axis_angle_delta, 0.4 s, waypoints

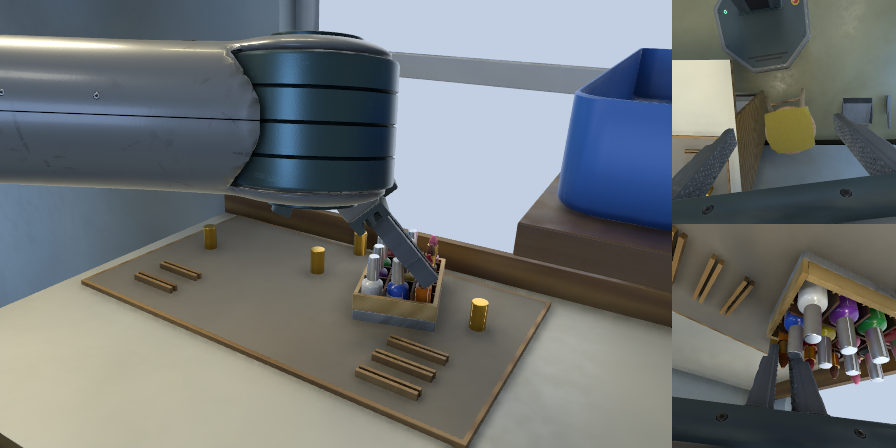R 577 -649 84, 25 -59 -76, 92 40 0, 14. L 355 72 325, 0 0 -100, 0 100 0, 128. Base. Camera -109 -792 419, 87 34 -36, 38 -92 3

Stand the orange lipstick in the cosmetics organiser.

right position: 0.0 -0.1 1.9; rotation: 0.01 0.00 1.00 12.5; gripper: 0.0
left position: 0.0 0.0 0.0; rotation: -0.93 -0.36 0.11 0.1
base: 0.0 0.0 0.0
